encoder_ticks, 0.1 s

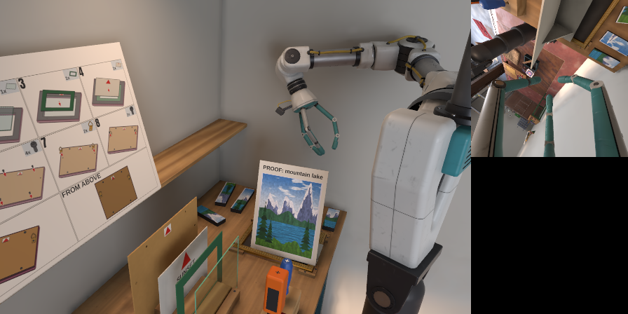R joints 109 57 -109 105 128 -110 124, 381 -323 349, -61 2 -79, 20 -96 -18, 42, tips 0 -27 199, 24 13 199, -24 14 199. Torso joints 524. Base. Camera -152 621 775, 64 -65 -40, -70 -71 3
3290,2697,808,3237,3501,796,3459,42,0,-27,199,24,13,199,-24,14,199,524,0,0,2048

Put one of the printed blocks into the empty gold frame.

3290,2696,808,3238,3502,796,3461,42,0,-28,199,24,13,199,-24,14,199,524,0,0,2104
